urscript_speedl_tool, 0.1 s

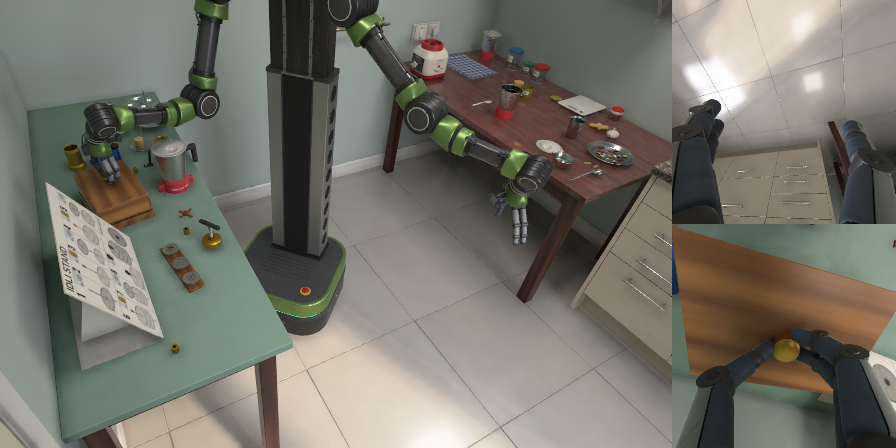R -682 891 1199, 2 100 -2, 85 -3 -53, 17, tips 0 -17 144, 12 16 146, -12 18 146. L 588 885 1045, 11 99 -9, -13 11 99, 126, tips 0 75 145, 12 -74 147, -12 -74 147. Base. Camera 1012, 4 66 75, 100 -6 0

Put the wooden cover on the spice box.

speedl(in_tool([-0.002, -0.003, 0.013, 0.00, 0.00, 0.00]), a=5) # right
rq_move(250) # right
set_thumb([0.000, 0.000, 0.000]) # right
set_index([0.000, 0.000, 0.000]) # right
set_middle([0.000, 0.000, 0.000]) # right
speedl(in_tool([0.000, 0.000, 0.000, 0.00, 0.00, 0.00]), a=5) # left
rq_move(0) # left
set_thumb([0.000, 0.000, 0.000]) # left
set_index([0.000, 0.000, 0.000]) # left
set_middle([0.000, 0.000, 0.000]) # left
set_base([0.000, 0.000, 0.00])
